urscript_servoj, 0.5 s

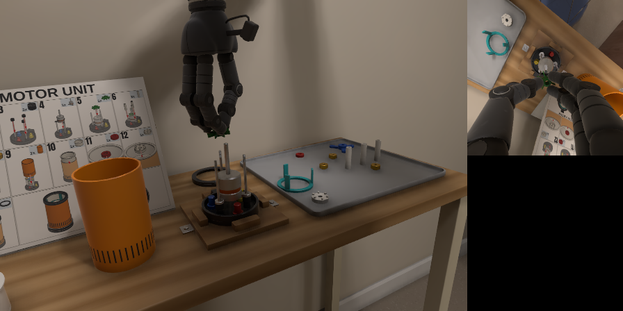R joints 99 25 -114 124 -69 -5 88, 563 -50 192, -1 -1 -100, -16 99 -1, 7, tips 0 -15 176, 15 14 178, -15 14 178. Torso joints 901. Base. Camera 163 308 307, 68 -66 -32, -71 -70 -7
servoj([1.7194, 0.4334, -1.9901, 2.1714, -1.2092, -0.0801, 1.5314])
rq_move(244)
set_thumb([0.000, -0.015, 0.176])
set_index([0.015, 0.014, 0.178])
set_middle([-0.015, 0.014, 0.178])
set_torso([0.901])
set_base([0.000, 0.000, 0.0000])

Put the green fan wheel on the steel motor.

servoj([1.6870, 0.4365, -2.0060, 2.1817, -1.2014, -0.1241, 1.5355])
rq_move(255)
set_thumb([0.000, -0.008, 0.173])
set_index([0.015, 0.007, 0.175])
set_middle([-0.015, 0.009, 0.176])
set_base([0.000, 0.000, 0.0001])
